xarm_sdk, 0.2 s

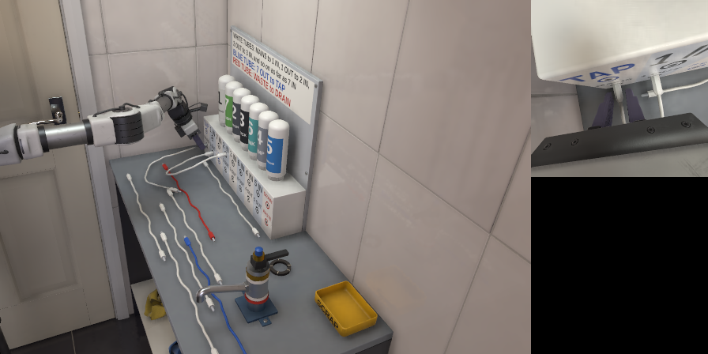R 910 285 53, 46 0 -89, -1 -100 0, 23. Base. Camera 421 -1169 856, 40 75 -52, 90 -44 5
arm.set_servo_cartesian([909.5, 284.6, 53.0, 179.9, -27.6, -0.4])
arm.set_gripper_position(174)
base.move(0.0, 0.0, 0.0)

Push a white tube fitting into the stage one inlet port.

arm.set_servo_cartesian([899.4, 279.9, 65.0, 179.9, -27.6, -1.4])
